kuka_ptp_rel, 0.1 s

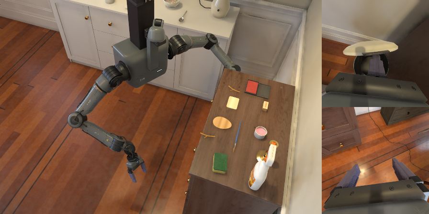R joints -7 57 -23 111 -26 -46 -124, 454 -367 554, 57 -6 -82, 26 -93 25, 94. L joints -17 70 -5 86 -22 -31 -81, 452 676 578, 52 39 -76, 60 -80 0, 0. Torso joints 195. Base. Camera 1142 -745 2236, -49 38 -78, 60 80 1

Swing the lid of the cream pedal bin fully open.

L: PTP_REL {A1 6.25, A2 -1.31, A3 -1.62, A4 -4.63, A5 -2.83, A6 0.51, A7 -2.11}
